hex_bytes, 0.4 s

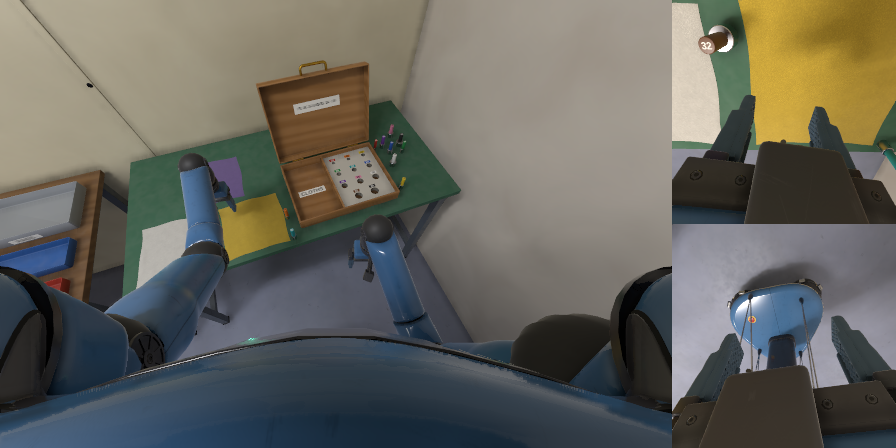R 100 742 280, 0 100 0, 100 0 0, 94. L -413 756 497, 1 100 -1, 98 0 19, 58. Base. Head 0 60. Camera 874, 0 87 50, 100 0 0

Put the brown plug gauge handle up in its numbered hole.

8008008008008008000009744A786B7FF804666829800800800800800
